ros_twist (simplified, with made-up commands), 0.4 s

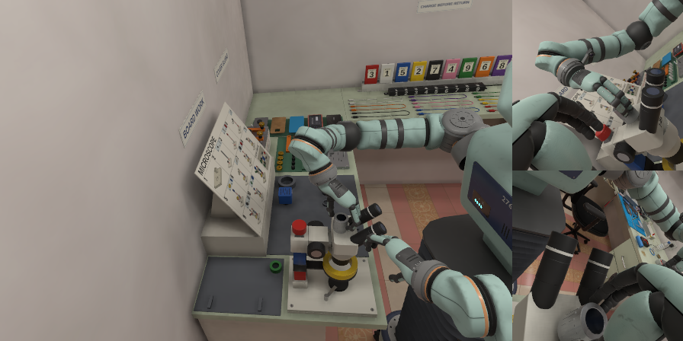R 460 -17 1092, 5 -1 -100, -64 77 -4, 40, tips 12 13 104, 18 66 105, 3 66 105. L 419 134 1125, 20 -43 -88, -36 81 -47, 54, tips 12 -6 105, 17 -73 105, 3 -73 105. Base. Camera 623 505 1681, 3 -79 -62, -99 5 -12

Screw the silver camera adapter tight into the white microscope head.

right_twist: {linear: {x: -0.001, y: -0.001, z: 0.000}, angular: {x: 0.00, y: 0.01, z: -0.05}}
right_gripper: {position: 0.031}
right_thumb: {thumb_x: 0.000, thumb_y: 0.012, thumb_z: 0.000}
right_index: {index_x: 0.000, index_y: -0.014, index_z: 0.000}
right_middle: {middle_x: 0.000, middle_y: -0.010, middle_z: 0.000}
left_twist: {linear: {x: 0.001, y: 0.001, z: 0.000}, angular: {x: 0.00, y: 0.00, z: 0.00}}
left_gripper: {position: 0.054}
left_thumb: {thumb_x: 0.000, thumb_y: 0.000, thumb_z: 0.000}
left_index: {index_x: 0.000, index_y: 0.000, index_z: 0.000}
left_middle: {middle_x: 0.000, middle_y: 0.000, middle_z: 0.000}
cmd_vel: {linear: {x: 0.000, y: 0.000}, angular: {z: 0.000}}
